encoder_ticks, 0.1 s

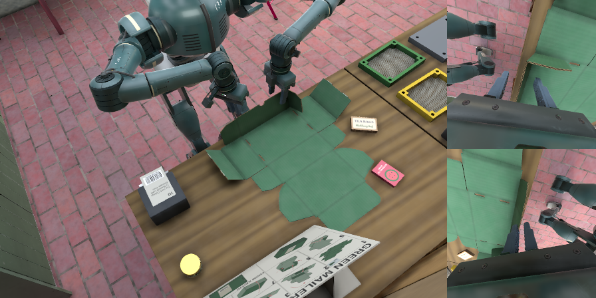R joints 111 36 -102 117 -76 74 -36, 385 -73 120, 5 15 -99, -90 -42 -11, 12. L joints 98 37 -96 115 -85 82 -14, 394 99 73, 2 -6 -100, 100 -2 2, 53. Torso joints 308. Base. Camera 970 -436 957, -49 24 -84, 57 82 -9
3313,2457,892,3381,1189,2890,1634,12,3168,2467,953,3358,1084,2987,1893,53,308,0,0,2048

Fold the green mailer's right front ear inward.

3304,2588,901,3478,1158,2834,1437,0,3127,2436,911,3332,1039,2975,1904,46,309,0,0,2048
